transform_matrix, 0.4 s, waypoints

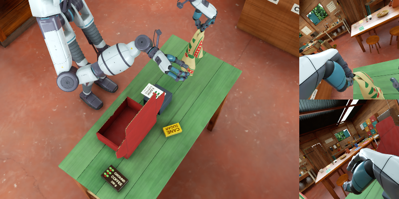R 775 -40 232, 81 44 -39, 54 -82 21, 41, tips 21 27 153, 30 88 155, 6 89 155. L 749 135 374, 0 -1 -100, -93 -36 0, 0, tips 20 -41 152, 29 -58 153, 5 -57 152. Base. Camera 1159 -896 1565, -28 40 -87, 81 58 0
right matrix: 0.226 0.537 0.813 0.775 0.376 -0.818 0.436 -0.040 0.899 0.207 -0.386 0.232; gripper: 0.041; thumb: 0.021 0.027 0.153; index: 0.030 0.088 0.155; middle: 0.006 0.089 0.155
left matrix: 0.356 -0.934 0.002 0.749 -0.934 -0.356 -0.005 0.135 0.005 0.000 -1.000 0.374; gripper: 0.000; thumb: 0.020 -0.041 0.152; index: 0.029 -0.058 0.153; middle: 0.005 -0.057 0.152
base: 0.000 0.000 0.000

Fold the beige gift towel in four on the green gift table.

right matrix: 0.234 0.446 0.864 0.786 0.346 -0.869 0.354 -0.011 0.909 0.216 -0.357 0.229; index: 0.030 0.089 0.155; middle: 0.006 0.088 0.154
left matrix: 0.556 -0.831 0.003 0.776 -0.831 -0.556 0.007 0.130 -0.004 -0.007 -1.000 0.374; thumb: 0.025 -0.070 0.141; index: 0.029 -0.040 0.145; middle: 0.007 -0.051 0.149
